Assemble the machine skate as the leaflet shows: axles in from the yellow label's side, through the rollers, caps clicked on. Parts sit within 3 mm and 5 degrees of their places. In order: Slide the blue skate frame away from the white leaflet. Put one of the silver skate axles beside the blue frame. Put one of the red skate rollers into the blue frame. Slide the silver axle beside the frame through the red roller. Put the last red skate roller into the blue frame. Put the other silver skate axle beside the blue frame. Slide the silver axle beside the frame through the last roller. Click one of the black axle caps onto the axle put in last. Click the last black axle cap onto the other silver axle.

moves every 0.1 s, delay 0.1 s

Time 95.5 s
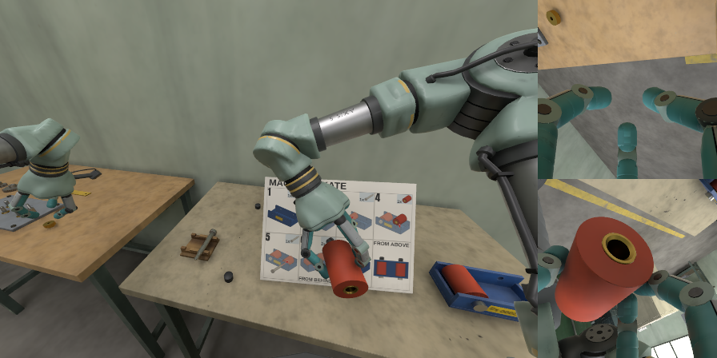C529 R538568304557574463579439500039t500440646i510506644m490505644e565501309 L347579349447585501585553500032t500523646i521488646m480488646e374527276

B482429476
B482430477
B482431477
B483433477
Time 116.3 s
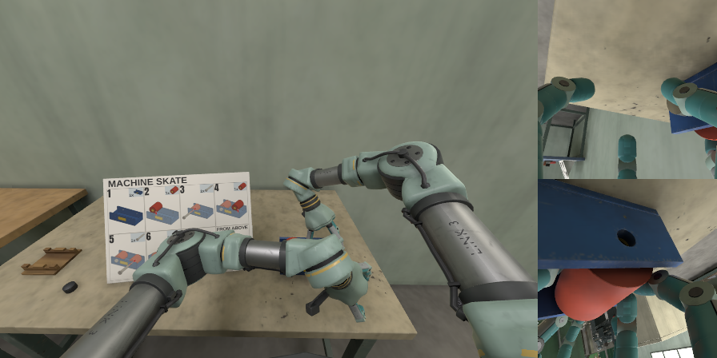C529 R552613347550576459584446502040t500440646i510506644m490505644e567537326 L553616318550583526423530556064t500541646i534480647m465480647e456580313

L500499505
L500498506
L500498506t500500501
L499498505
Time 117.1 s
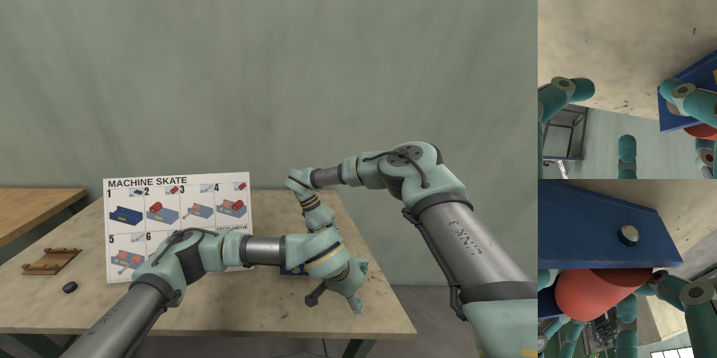C529 R552613347551576459584446502040t500440646i510506644m490505644e567537326 L553616322550583526423530556064t500540647i534480647m465480647e455580313

L500499505
L499498504
L499498502t500501499
hold
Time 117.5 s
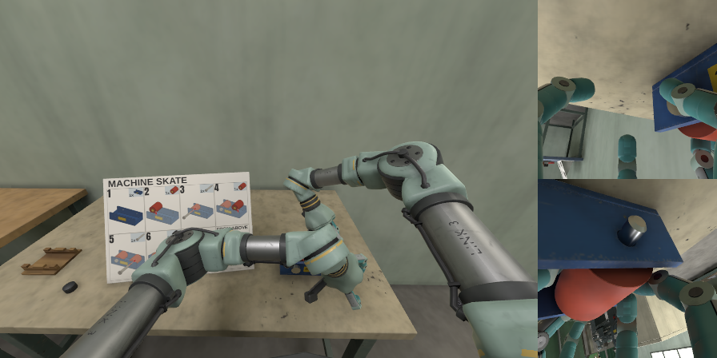C529 R552613347551576459584446502040t500440646i510506644m490505644e567537326 L553616324550583525423530556063t500539647i534480647m465480647e455580313

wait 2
Lt500503501
hold
Rt500518499i497492497m500495498
R498497498500500500500t500509500i499496499m500497499 L499498500t500504501
R497494498t500499500i501500500m499500500 L499498498
R493489499t500498500i502500500m498501500 L499497494
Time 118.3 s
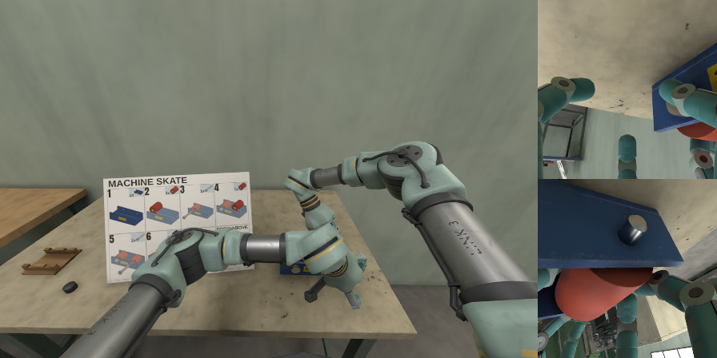C529 R552613347551576459584445502040t500439646i510507645m490505644e567537327 L553616324550583525423530556063t500539646i534480647m465480647e455580314

R489482499t500498500i502501499m497501500 L499495491
R486476499t500497500i503502500m496502501 L498493487
R484471498t500494500i513508501m487508502 L499490485t500499500
R485469499t500486500i528516502m472517502 L499489486t500498500
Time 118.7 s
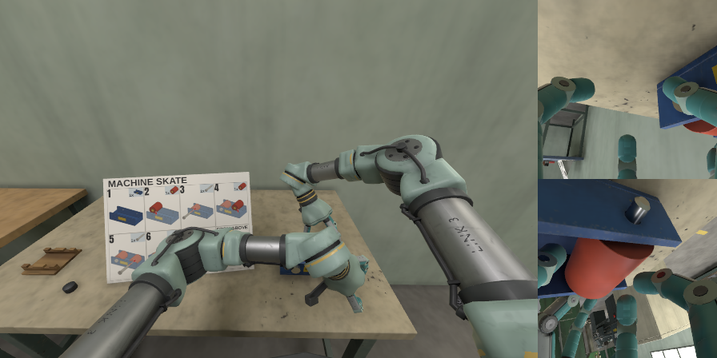C529 R548607347550576459584446502048t500435646i513508644m487507644e565534326 L553615321550582526423530556065t500542647i534480647m465480647e455580313

R487472499t500485501i538522502m462523502 L499488489
R491480499t500490500i530517501m470518501 L499490493
Rt500498500
Rt500504500i507504499m493504499
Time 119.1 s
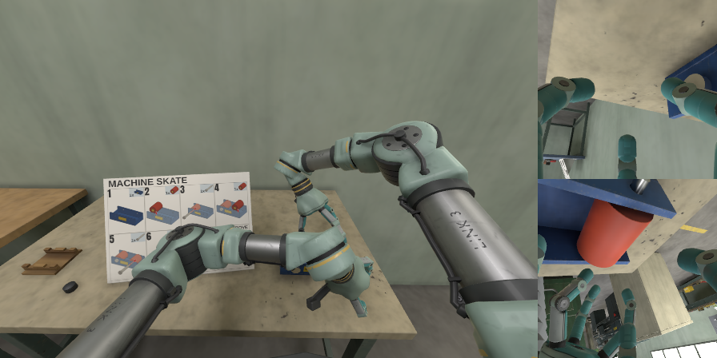C529 R545599348550576459584446502115t500420647i550529647m450529647e560527325 L553611318550582526423530556064t500541647i534480647m465480647e456577314

Rt500506500
Rt500506500
R499498498t500507500i499499500m501500500 L499499498t500498500i499501500m501501500
R499490498t500515500i492495500m508495500 L490498496501504501500t500490500i492505500m508505500
R499478498t500516500i489494500m510494500 L476497494503512504500t500496499i496502499m504502499
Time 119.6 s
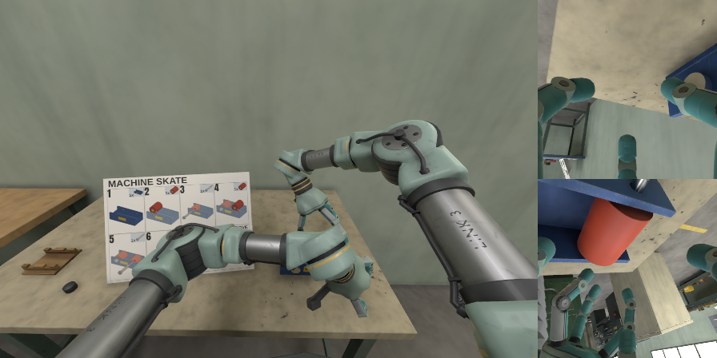C529 R544599348550576459584446502115t500428647i554531647m446531647e560527324 L553611318550582526423530556064t500540647i534480647m465480647e456577314

R499469499t500512500i490494500m510494500 L457496492505521507500t500492497i490506497m510506497
R499468499t500507500i490494500m510494500 L442495490506529510500t500495500i496502500m505503500
R499476498t500505500i490494500m510494500 L432495488507534512500t500497501
R499486498t500507500i490494500m510494500 L428494488507536513500t500502501i501499501m499499501
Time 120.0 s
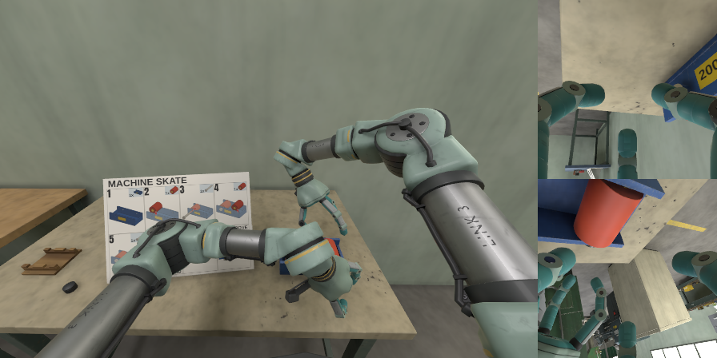C529 R544590348550576459584446502086t500445647i542524647m458524647e559521322 L541611315549585519435521573044t500531645i525485645m474485645e445574315

Rt500508500i490494500m510494500 L426493488507535513500t500495498i492504498m507504498
Rt500511500i490494500m511494500 L426491490507532512500t500498500i499500500m501500500
Rt500512500i496498500m505497500 L425490492506529510500i501500501m499500501
R500499498t500512500i496498500m505497500 L425489493506525509500
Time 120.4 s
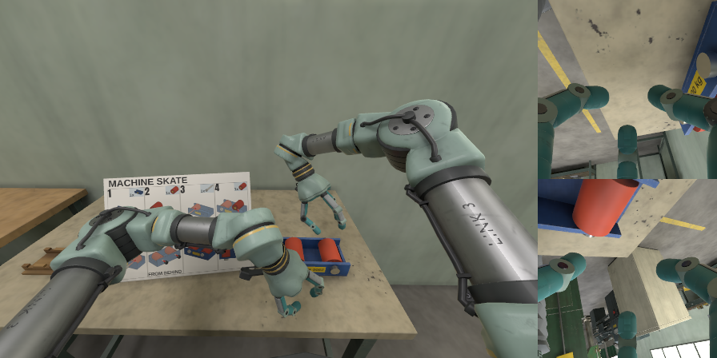C529 R544587348550576459584446502061t500454647i530517647m470517647e559519321 L516609311541591508468506594037t500528646i522487645m478487646e423564313

Rt500512500i497498500 L425487495506521507500
Rt500502499i494497499m506497499 L425486497506517506500
Rt500506498i489494497m510494497 L425485499505514504500
Rt500503499i498499499m502499499 L426484500504512503500
